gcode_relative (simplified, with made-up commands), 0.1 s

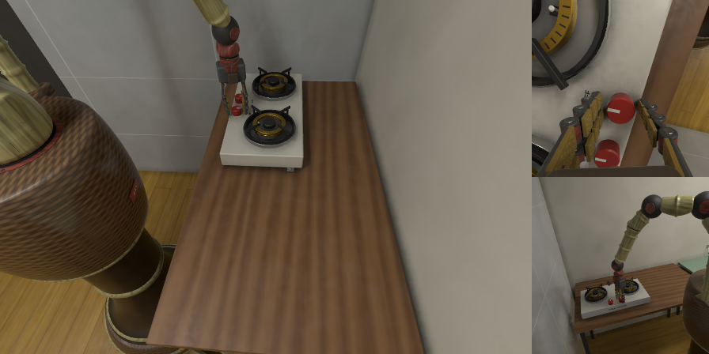R 456 421 895, 0 0 -100, -99 -15 0, 50. Base. Camera 531 -429 1501, 2 64 -77, 100 -6 -3

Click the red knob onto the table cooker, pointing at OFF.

G91 G1 X0.3 Y0.0 Z4.4
